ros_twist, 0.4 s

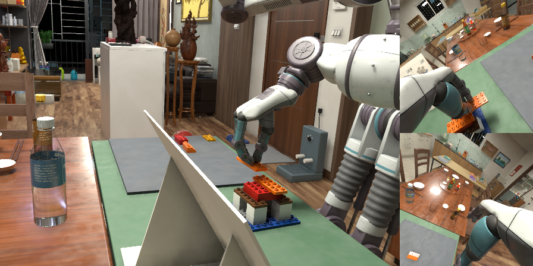R 640 -187 515, 0 0 -100, 100 0 0, 119, tips 21 -14 152, 30 130 154, 6 130 155. L 487 255 128, 0 1 -100, -98 -19 0, 3, tips 21 -46 153, 33 -68 154, 10 -71 155. Camera 779 1088 398, -19 -95 -25, -98 18 5

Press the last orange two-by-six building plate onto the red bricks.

right_twist: {linear: {x: 0.000, y: 0.000, z: 0.000}, angular: {x: 0.00, y: 0.00, z: 0.00}}
right_gripper: {position: 0.119}
right_thumb: {thumb_x: 0.000, thumb_y: 0.000, thumb_z: 0.000}
right_index: {index_x: 0.000, index_y: 0.000, index_z: 0.000}
right_middle: {middle_x: 0.000, middle_y: 0.000, middle_z: 0.000}
left_twist: {linear: {x: 0.017, y: 0.142, z: -0.018}, angular: {x: 0.00, y: 0.00, z: 0.00}}
left_gripper: {position: 0.000}
left_thumb: {thumb_x: 0.000, thumb_y: 0.000, thumb_z: 0.000}
left_index: {index_x: 0.000, index_y: 0.000, index_z: 0.000}
left_middle: {middle_x: 0.000, middle_y: 0.000, middle_z: 0.000}
